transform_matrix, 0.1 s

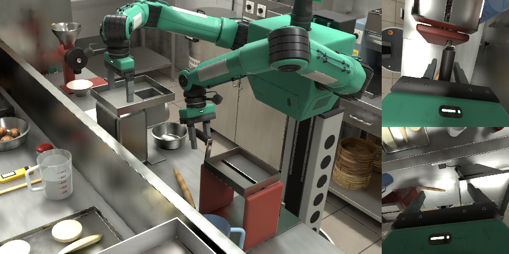R 672 -168 362, 0 0 -100, 0 -100 0, 110. L 503 40 217, 8 35 -93, 100 0 8, 43. Camera 1297 1030 967, -53 -70 -48, -81 59 3
right matrix: 1.000 0.000 -0.002 0.672 0.000 -1.000 -0.001 -0.168 -0.002 0.001 -1.000 0.362; gripper: 0.110
left matrix: -0.028 0.997 0.078 0.503 0.937 -0.001 0.349 0.040 0.348 0.082 -0.934 0.217; gripper: 0.043

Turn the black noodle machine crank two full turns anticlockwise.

right matrix: 1.000 0.000 -0.001 0.673 0.000 -1.000 0.000 -0.169 -0.001 0.000 -1.000 0.362
left matrix: -0.027 0.997 0.075 0.504 0.936 -0.001 0.351 0.039 0.350 0.080 -0.933 0.214; gripper: 0.060
